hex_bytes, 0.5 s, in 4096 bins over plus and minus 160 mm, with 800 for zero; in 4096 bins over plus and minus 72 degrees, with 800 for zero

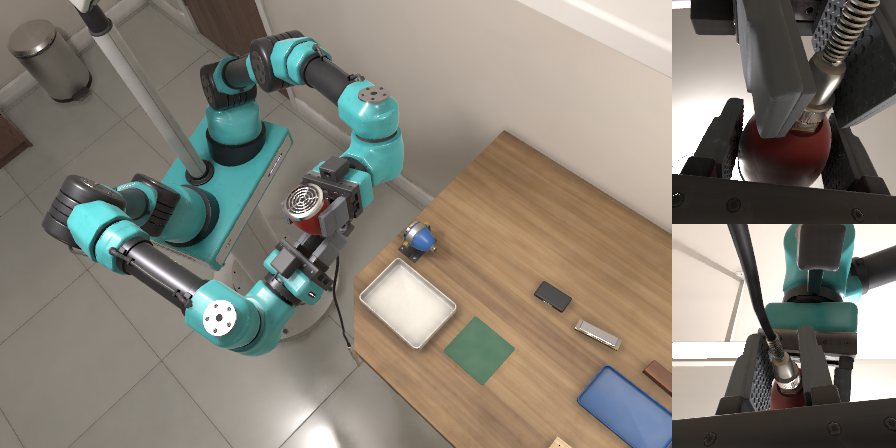R -143 798 411, 69 -20 70, -67 19 72, 24. L -162 734 412, -54 -33 -78, 84 -22 -49, 60. Camera 1396, -14 87 47, 99 16 0

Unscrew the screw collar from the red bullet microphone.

8078137F4551802866FF780080080080080080076E
